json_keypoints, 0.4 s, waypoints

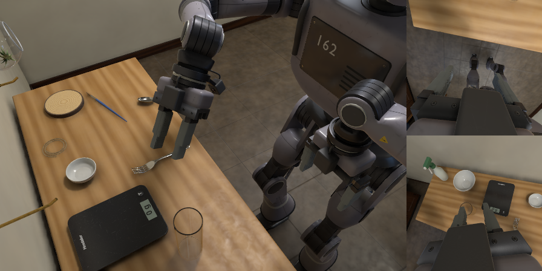R 590 9 317, 54 31 -78, 44 -90 -6, 40. L 344 194 250, 0 0 -100, 0 -100 0, 94. Camera 727 379 787, -33 -58 -75, -86 50 0
{"right": {"points": [524.6, -28.5, 410.5, 576.8, 36.0, 318.8, 603.0, -18.2, 315.4]}, "left": {"points": [344.5, 194.2, 370.0, 344.6, 137.1, 250.1, 344.4, 251.1, 250.0]}}

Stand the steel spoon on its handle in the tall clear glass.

{"right": {"points": [504.7, -152.4, 369.5, 548.7, -95.7, 266.1, 560.2, -170.8, 258.0]}, "left": {"points": [344.6, 193.9, 369.5, 344.6, 136.9, 249.5, 344.5, 250.9, 249.5]}}
